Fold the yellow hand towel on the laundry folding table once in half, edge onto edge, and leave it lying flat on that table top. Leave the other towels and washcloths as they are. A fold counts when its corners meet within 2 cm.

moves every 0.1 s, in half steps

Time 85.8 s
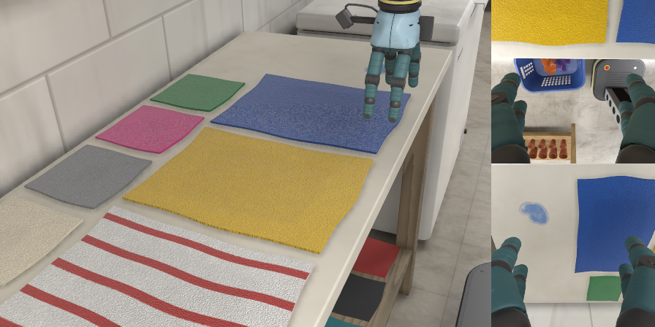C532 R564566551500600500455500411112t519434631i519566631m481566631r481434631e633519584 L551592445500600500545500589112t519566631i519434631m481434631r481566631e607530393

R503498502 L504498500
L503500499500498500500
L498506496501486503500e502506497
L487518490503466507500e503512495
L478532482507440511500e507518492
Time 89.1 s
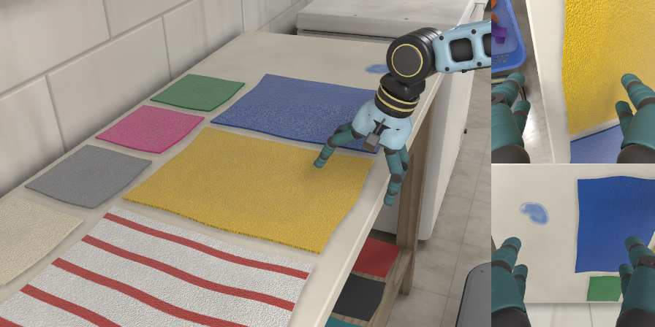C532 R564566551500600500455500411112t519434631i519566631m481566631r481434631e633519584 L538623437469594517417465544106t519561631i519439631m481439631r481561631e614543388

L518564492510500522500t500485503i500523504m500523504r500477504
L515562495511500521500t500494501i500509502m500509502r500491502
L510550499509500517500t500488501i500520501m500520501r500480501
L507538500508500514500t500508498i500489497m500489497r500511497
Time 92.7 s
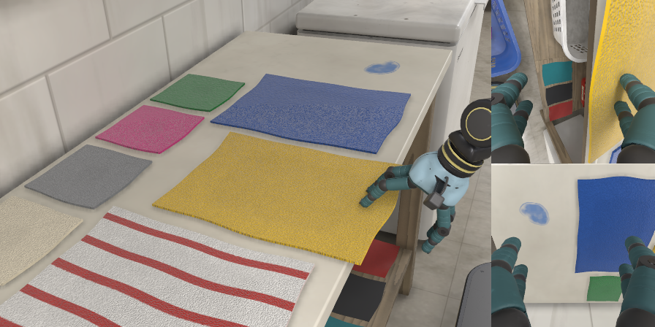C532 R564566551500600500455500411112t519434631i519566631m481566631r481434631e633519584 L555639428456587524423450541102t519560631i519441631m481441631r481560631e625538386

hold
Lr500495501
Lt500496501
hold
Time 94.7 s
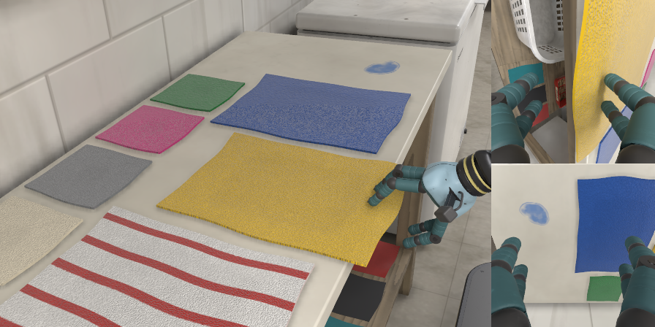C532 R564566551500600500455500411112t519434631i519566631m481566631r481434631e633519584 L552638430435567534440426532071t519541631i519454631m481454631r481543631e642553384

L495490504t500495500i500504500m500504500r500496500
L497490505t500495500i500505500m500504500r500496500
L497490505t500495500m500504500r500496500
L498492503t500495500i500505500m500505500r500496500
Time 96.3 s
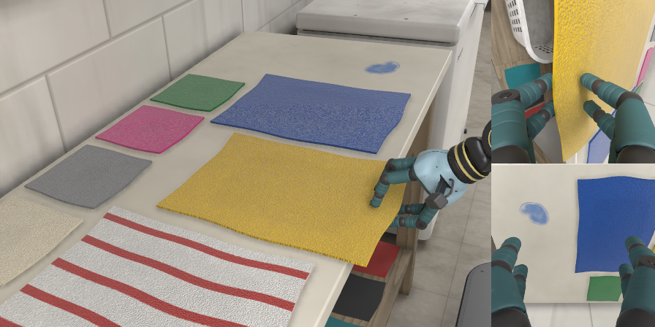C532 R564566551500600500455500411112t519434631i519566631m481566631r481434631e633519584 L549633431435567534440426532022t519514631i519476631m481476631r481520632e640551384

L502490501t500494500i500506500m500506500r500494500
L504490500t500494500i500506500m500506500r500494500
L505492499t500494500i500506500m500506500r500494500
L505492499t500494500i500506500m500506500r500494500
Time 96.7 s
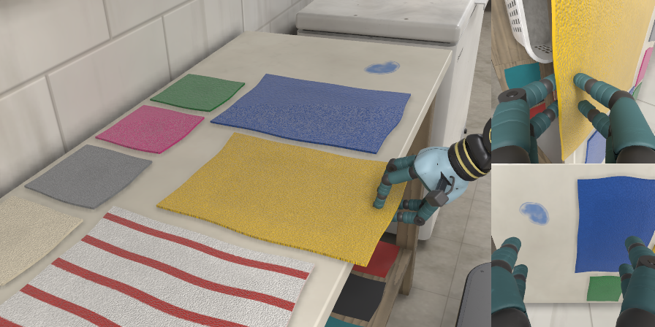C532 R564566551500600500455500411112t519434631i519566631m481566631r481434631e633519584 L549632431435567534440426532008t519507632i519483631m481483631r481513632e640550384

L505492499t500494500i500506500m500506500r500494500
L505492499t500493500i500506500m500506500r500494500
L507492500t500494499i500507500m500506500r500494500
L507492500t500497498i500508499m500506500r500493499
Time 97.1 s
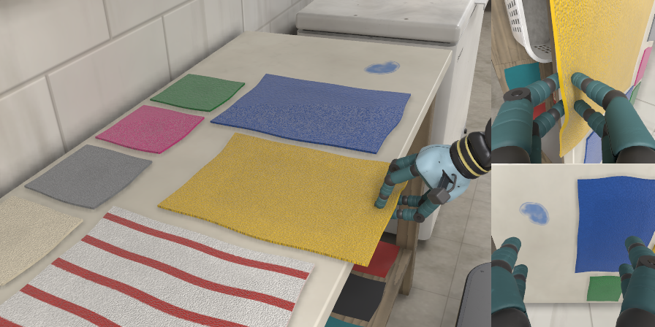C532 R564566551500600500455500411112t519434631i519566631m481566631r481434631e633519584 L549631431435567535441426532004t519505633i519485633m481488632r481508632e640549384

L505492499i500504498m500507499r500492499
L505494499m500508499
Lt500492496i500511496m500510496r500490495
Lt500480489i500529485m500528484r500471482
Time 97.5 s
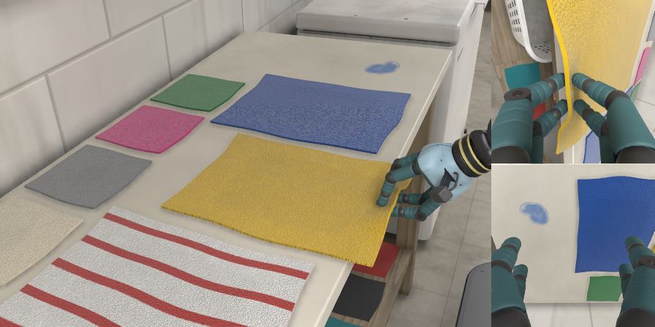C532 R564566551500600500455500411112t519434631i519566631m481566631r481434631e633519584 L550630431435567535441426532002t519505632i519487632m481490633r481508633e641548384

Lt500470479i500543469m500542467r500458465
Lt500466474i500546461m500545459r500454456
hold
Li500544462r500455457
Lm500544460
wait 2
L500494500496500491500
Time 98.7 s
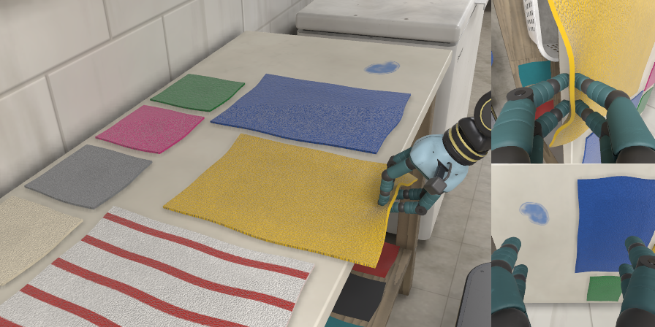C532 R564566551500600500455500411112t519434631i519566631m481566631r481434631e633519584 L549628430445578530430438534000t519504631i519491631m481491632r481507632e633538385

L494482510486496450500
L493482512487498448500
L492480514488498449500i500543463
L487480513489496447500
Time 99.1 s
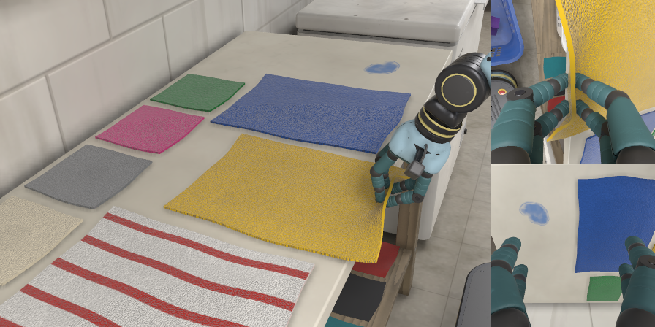C532 R564566551500600500455500411112t519434631i519566631m481566631r481434631e633519584 L548627431467592522416461537000t519504631i519491630m481491631r481507632e622532387

L485478514491496448500
L480478514491496448500
L478474513491498448500
L474470517492500447500
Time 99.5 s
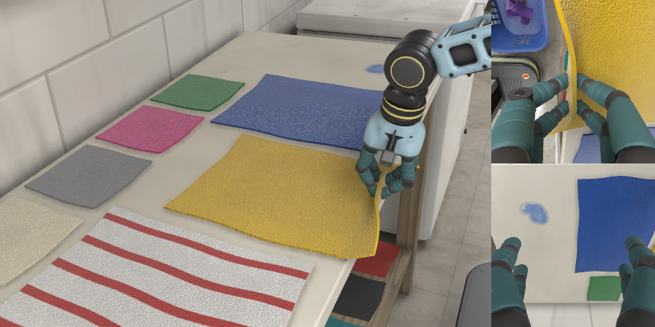C532 R564566551500600500455500411112t519434631i519566631m481566631r481434631e633519584 L545624432493598518408487536000t519505632i519492630m481492631r481507632e613538389

L465464519494500448500i500542464
L445456530498502452500
L423452543499504458500
L405452555496504475500
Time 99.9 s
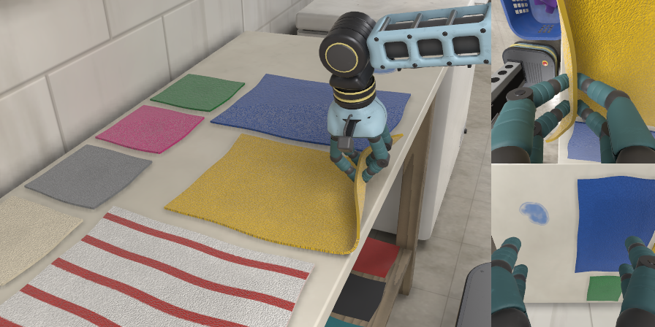C532 R564566551500600500455500411112t519434631i519566631m481566631r481434631e633519584 L537617437517597517408510538000t519505632i519492629m481492631r481507632e599549395

L394458565491506492500m500543461
L395466568484510511500
L396472566478516526500
L394474565478522533500
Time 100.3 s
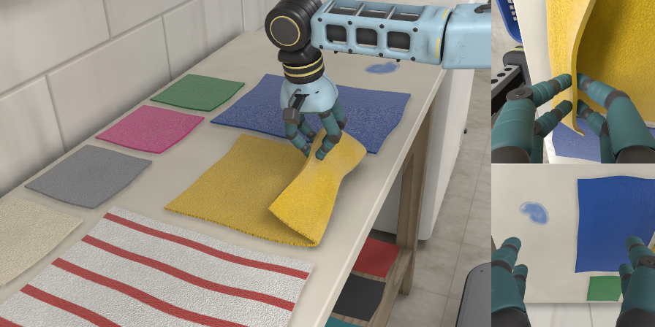C532 R564566551500600500455500411112t519434631i519566631m481566631r481434631e633519584 L520613446515598509410510542000t519505632i519492629m481492631r481507632e584558409

L389474566479524536500
L383482568486520531500
L378494569492514525500
L380516566500508523500
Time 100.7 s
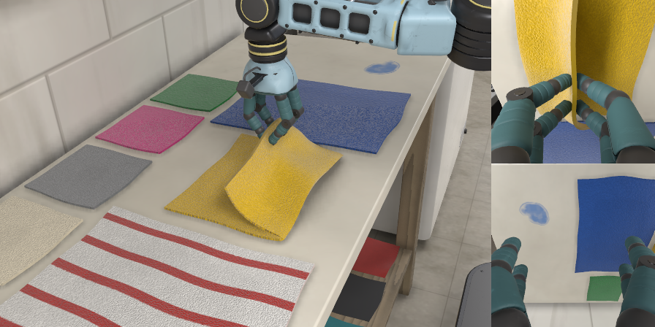C532 R564566551500600500455500411112t519434631i519566631m481566631r481434631e633519584 L502611456502600502414500550000t519505632i519492629m481492631r481507632e574560424

L387538561505504524500
L409558548510502527500
L430572535510500529500
L452572523510500529500
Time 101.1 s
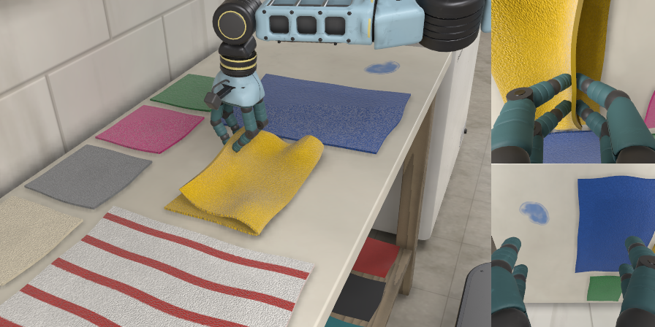C532 R564566551500600500455500411112t519434631i519566631m481566631r481434631e633519584 L488619464491599508415488551000t519505632i519492630m481492631r481507632e569560443

L469564514508500526500
L483544506506500517500
hold
hold
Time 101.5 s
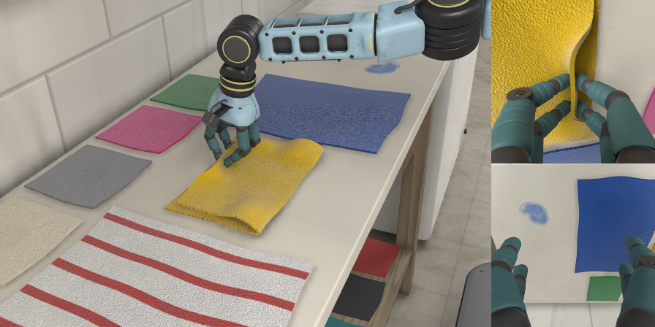C532 R564566551500600500455500411112t519434631i519566631m481566631r481434631e633519584 L485626466483598511416480550000t519505632i519492630m481492631r481507632e569563445

hold
hold
L503498499501500503500
hold
hold
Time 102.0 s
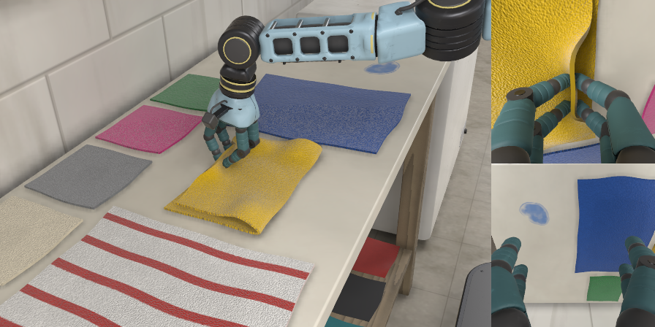C532 R564566551500600500455500411112t519434631i519566631m481566631r481434631e633519584 L484627466482598511416479550000t519505632i519492630m481492631r481507632e570564444

hold
hold
L517492494501498494500
L528484489501496487500
L542466481504494477500
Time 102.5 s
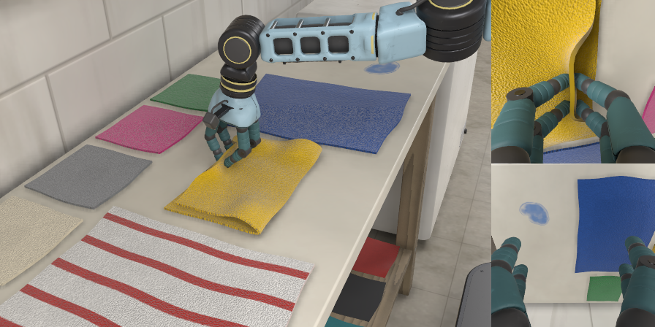C532 R564566551500600500455500411112t519434631i519566631m481566631r481434631e633519584 L486626465484598512415480550000t519505632i519492630m481492631r481507632e570563443

L548450475507492472500
L549438476510494471500
L543432479508496475500
L534438485504498481500
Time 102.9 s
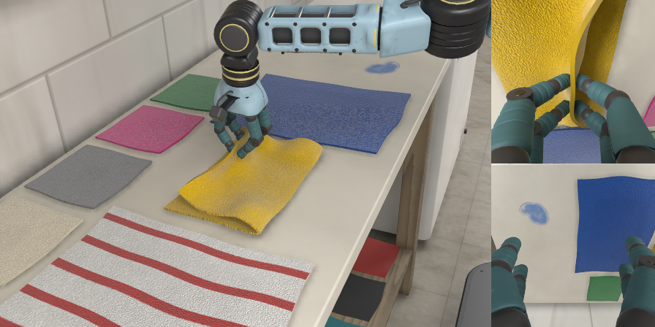C532 R564566551500600500455500411112t519434631i519566631m481566631r481434631e633519584 L492618461497599515412490546000t519505632i519492630m481492631r481507632e570560440

L524448491501500487500
L516464496
hold
L509490501
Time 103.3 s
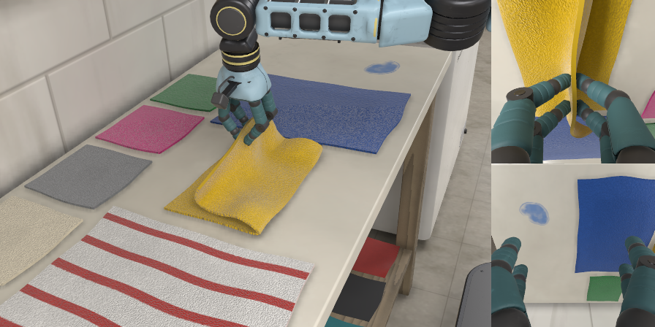C532 R564566551500600500455500411112t519434631i519566631m481566631r481434631e633519584 L494612460502599516411495546000t519505632i519492630m481492631r481507632e569558439

hold
hold
hold
hold
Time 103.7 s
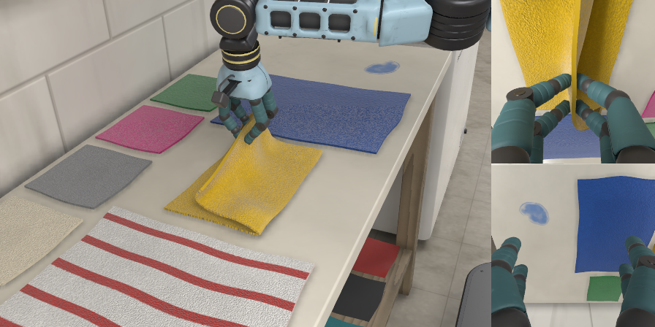C532 R564566551500600500455500411112t519434631i519566631m481566631r481434631e633519584 L494612460503599516411495546000t519505632i519492630m481492631r481507632e569558439

hold
hold
hold
hold
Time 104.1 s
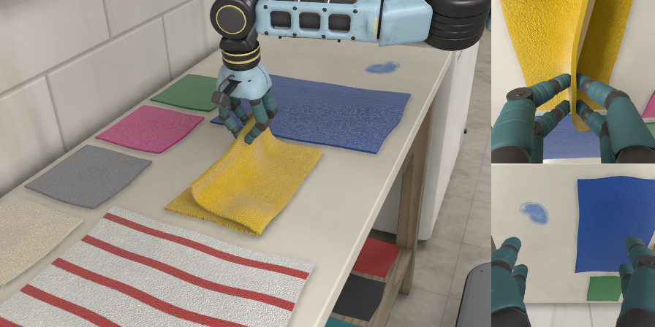C532 R564566551500600500455500411112t519434631i519566631m481566631r481434631e633519584 L494612460503599516411495546000t519505632i519492630m481492631r481507632e569558439

hold
hold
hold
hold
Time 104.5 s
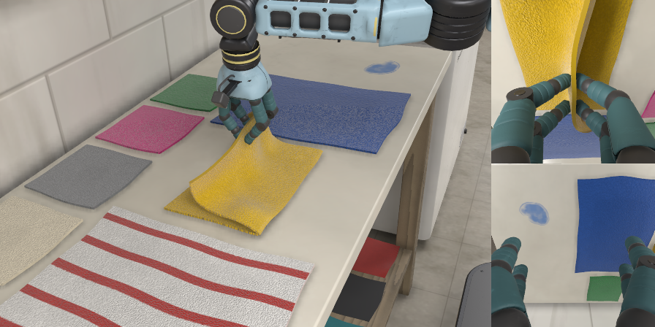C532 R564566551500600500455500411112t519434631i519566631m481566631r481434631e633519584 L494612460503599516411495546000t519505632i519492630m481492631r481507632e569558439

hold
hold
hold
hold
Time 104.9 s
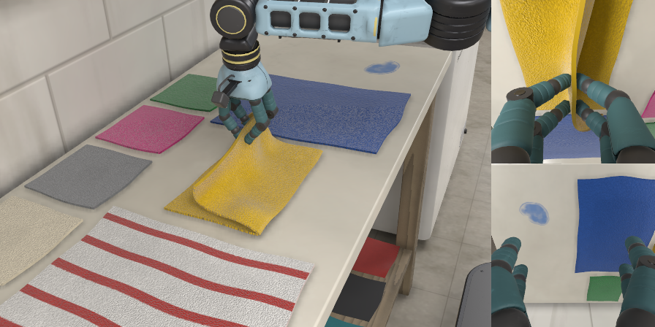C532 R564566551500600500455500411112t519434631i519566631m481566631r481434631e633519584 L494612460503599516411495546000t519505632i519492630m481492631r481507632e569558439

hold
hold
hold
hold
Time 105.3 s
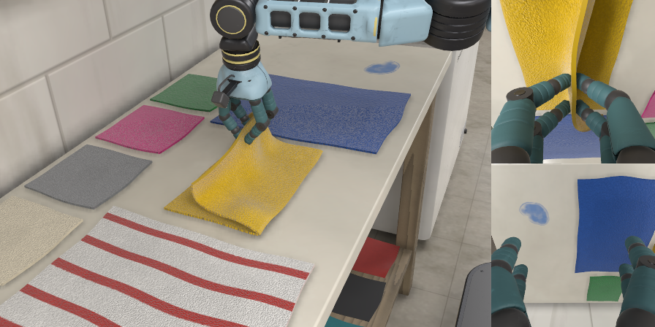C532 R564566551500600500455500411112t519434631i519566631m481566631r481434631e633519584 L494612460503599516411495546000t519505632i519492630m481492631r481507632e569558439

hold
hold
hold
hold
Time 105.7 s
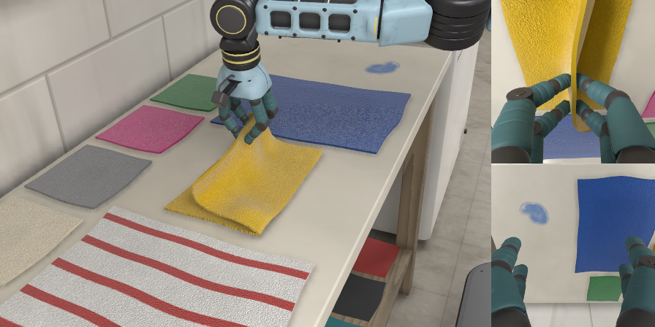C532 R564566551500600500455500411112t519434631i519566631m481566631r481434631e633519584 L494612460503599516411495546000t519505632i519492630m481492631r481507632e569558439

hold
hold
hold
hold
hold
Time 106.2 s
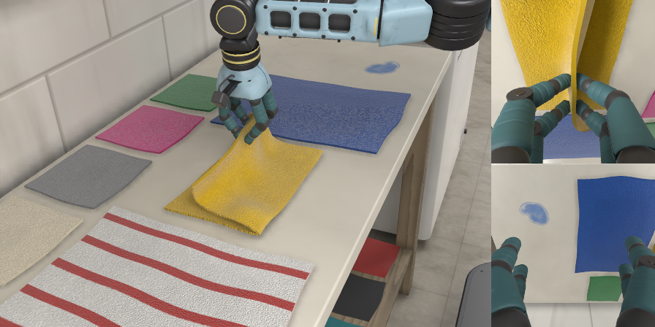C532 R564566551500600500455500411112t519434631i519566631m481566631r481434631e633519584 L494612460503599516411495546000t519505632i519492630m481492631r481507632e569558439

hold
hold
hold
hold
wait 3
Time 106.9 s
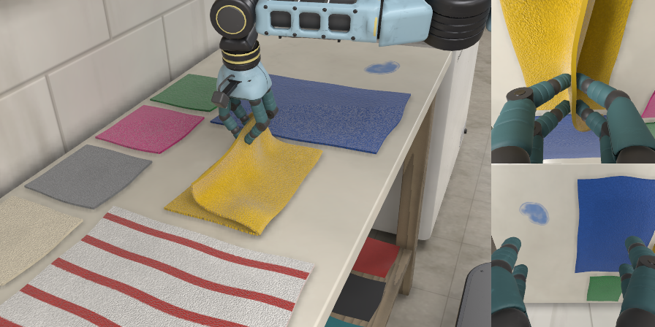C532 R564566551500600500455500411112t519434631i519566631m481566631r481434631e633519584 L494612460503599516411495546000t519505632i519492630m481492631r481507632e569558439

L500500507508502502500
L495506513515504506500
L486516524524508514500
L477526531528510519500
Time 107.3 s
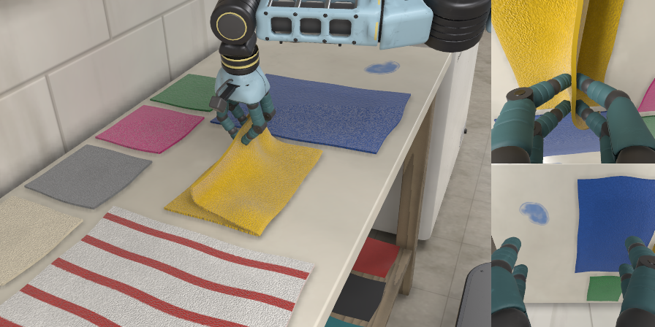C532 R564566551500600500455500411112t519434631i519566631m481566631r481434631e633519584 L493613462500597523413488547000t519505632i519492630m481492631r481507632e569558439

L475534534528510524500
L475538534522508522500
L481536528517504519500
L485530521511502516500
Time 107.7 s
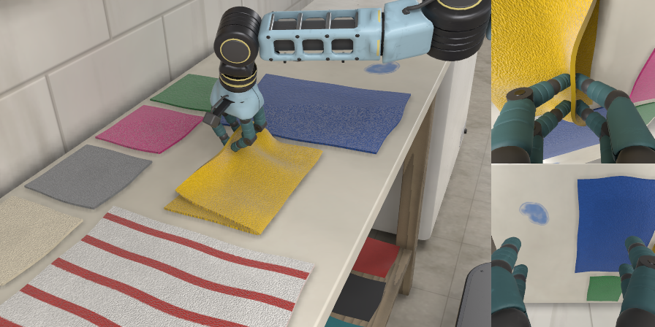C532 R564566551500600500455500411112t519434631i519566631m481566631r481434631e633519584 L488619467491593535417474549000t518505632i519491630m481492631r481507632e570562440

L492520514
hold
hold
hold
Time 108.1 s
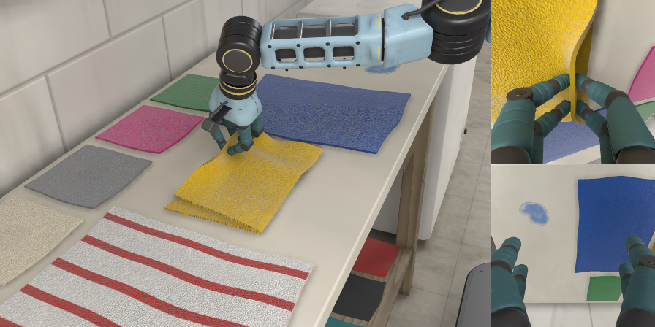C532 R564566551500600500455500411112t519434631i519566631m481566631r481434631e633519584 L487621469488592536418470548000t518505632i519491630m481492631r481507632e570563441

hold
L506498501
hold
L506494501
L507486504498498499500
L509482512493496496500
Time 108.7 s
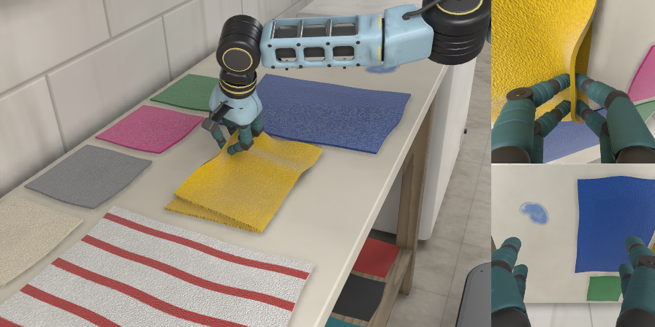C532 R564566551500600500455500411112t519434631i519566631m481566631r481434631e633519584 L487621469488593536417471548000t518505632i519491630m481492631r481507632e570563440

L512482523490494494500
L513488529485492494500
L512494526487492495500
L509498520
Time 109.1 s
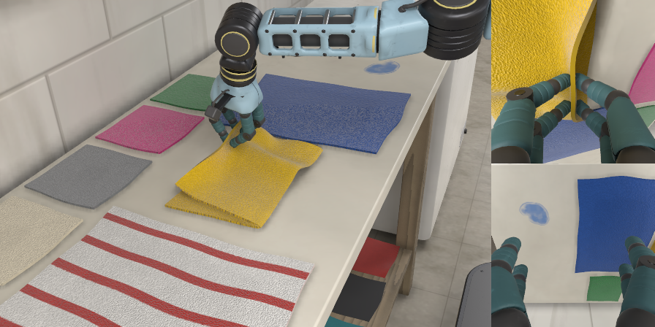C532 R564566551500600500455500411112t519434631i519566631m481566631r481434631e633519584 L488619472490595529415476547000t519505632i519491630m481492631r481507632e570562442

L507498511494498499500
L506498506
hold
hold
hold
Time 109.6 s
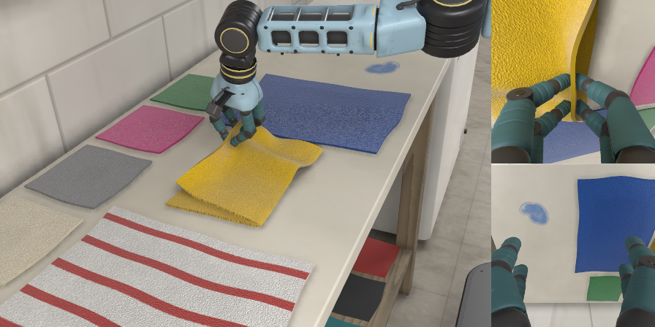C532 R564566551500600500455500411112t519434631i519566631m481566631r481434631e633519584 L488620473490596527414478547000t519505632i519492630m481492631r481507632e569562444

hold
hold
L509498501
hold
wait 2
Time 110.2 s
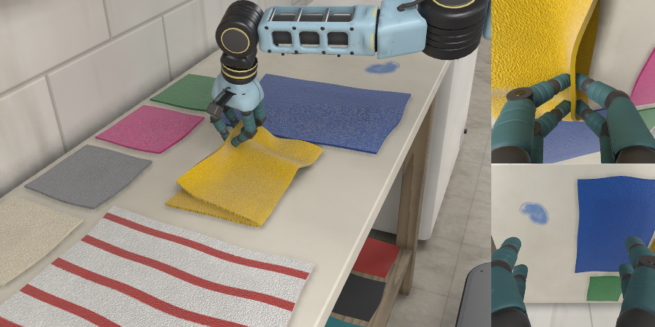C532 R564566551500600500455500411112t519434631i519566631m481566631r481434631e633519584 L489620473490596527414478547000t519505632i519492630m481492631r481507632e570562443

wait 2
L504504500
L503510499499498502500
L501518498496498502500
L499522495492498505500
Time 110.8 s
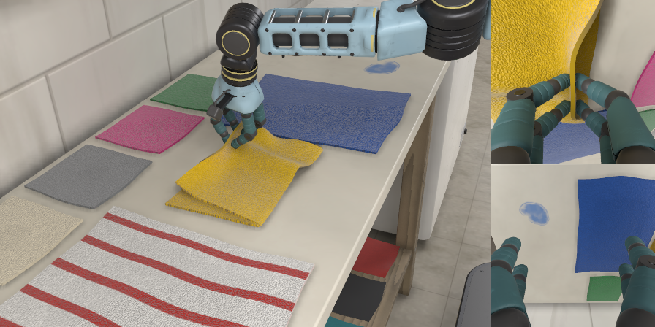C532 R564566551500600500455500411112t519434631i519566631m481566631r481434631e633519584 L488621473490596527414478546000t519505632i519491630m481492631r481507632e570563443

L494524490487500506500
L492522486483500509500
L490520485482500510500
L491518488484500511500
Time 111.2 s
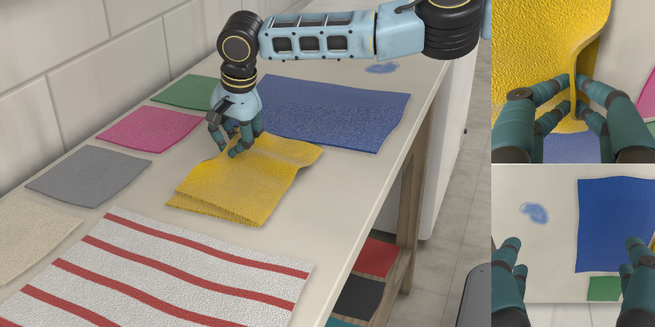C532 R564566551500600500455500411112t519434631i519566631m481566631r481434631e633519584 L486625471486597520415478548000t519505632i519492630m481492631r481507632e569563445

L494514490487500511500
L496512491489500507500
L499506495492500505500
hold
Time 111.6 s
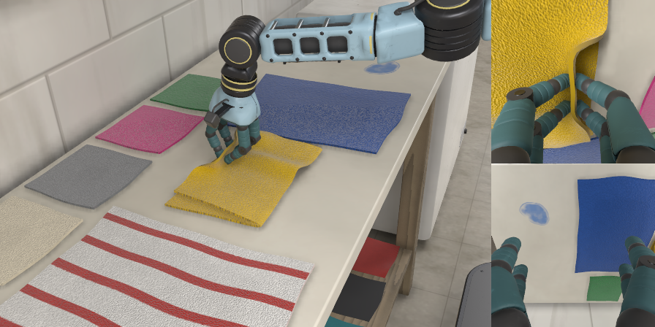C532 R564566551500600500455500411112t519434631i519566631m481566631r481434631e633519584 L485627470482597514416477549000t519505632i519492630m481492631r481507632e570564445

hold
hold
L503498495492500502500
L502496492485500502500
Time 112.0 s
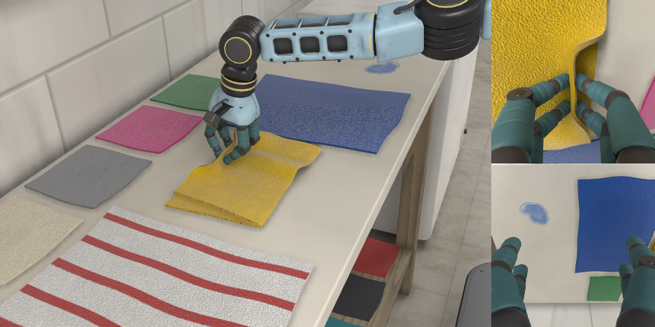C532 R564566551500600500455500411112t519434631i519566631m481566631r481434631e633519584 L485627469482597513416478549000t519505632i519492630m481492631r481507632e569564446

L501490487474500505500
L500488484466498506500
L499486483464498506500
L499486483465498505500
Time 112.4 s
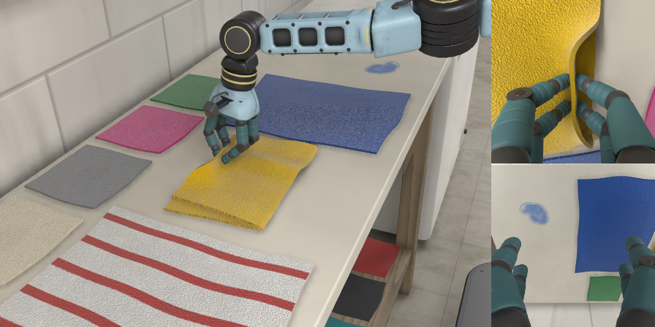C532 R564566551500600500455500411112t519434631i519566631m481566631r481434631e633519584 L484626467479598499416483552000t519505632i519492630m481492631r481507632e569563447

L499486486469498505500
L500486488476498505500
L502490492484498504500
hold
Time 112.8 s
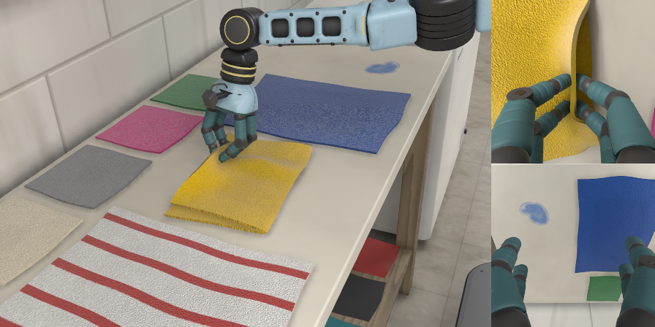C532 R564566551500600500455500411112t519434631i519566631m481566631r481434631e633519584 L483624465477596485416488553000t519505632i519492630m481492631r481507632e569562450

hold
hold
hold
L510490499504496500500
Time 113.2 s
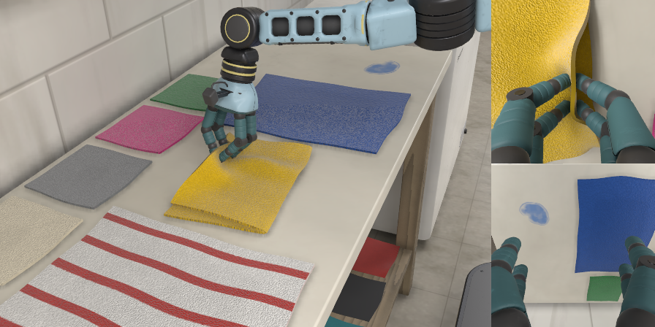C532 R564566551500600500455500411112t519434631i519566631m481566631r481434631e633519584 L483624464477596483416489553000t519505632i519492630m481492631r481507632e569562450

L515482495512490503500
L525470489521486508500
L534460483528486512500
L542452481533490515500
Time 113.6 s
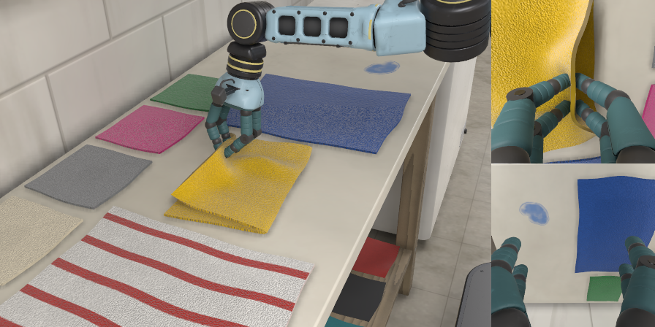C532 R564566551500600500455500411112t519434631i519566631m481566631r481434631e633519584 L486620463474596492414480546000t519505632i519492630m481492631r481507632e570562439

L547448479535496519500
L548450482533502519500
L545456483529506522500
L538464487524506519500
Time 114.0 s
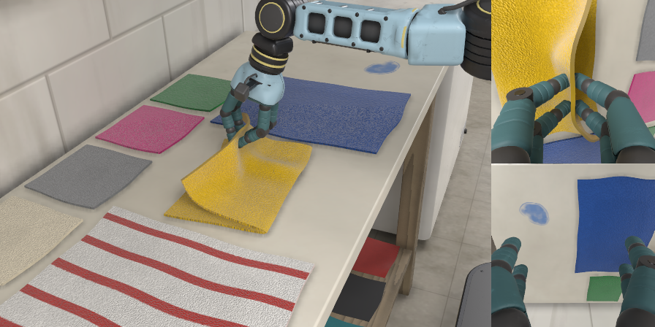C532 R564566551500600500455500411112t519434631i519566631m481566631r481434631e633519584 L492613460463593507417464542000t519504632i519491630m481492631r481507632e577561419

L531472491519506516500
L522482494
hold
hold
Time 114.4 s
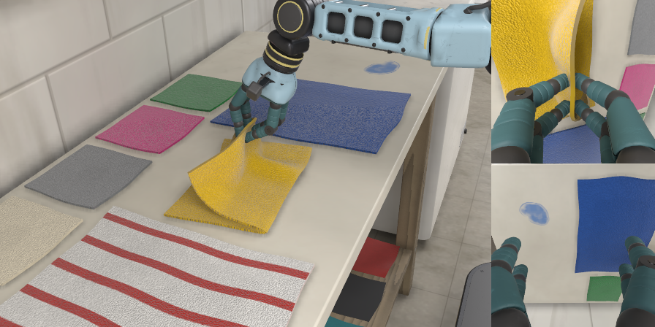C532 R564566551500600500455500411112t519434631i519566631m481566631r481434631e633519584 L494611459459590514420457541000t519504631i519491630m481492631r481507632e582560411

hold
hold
hold
hold
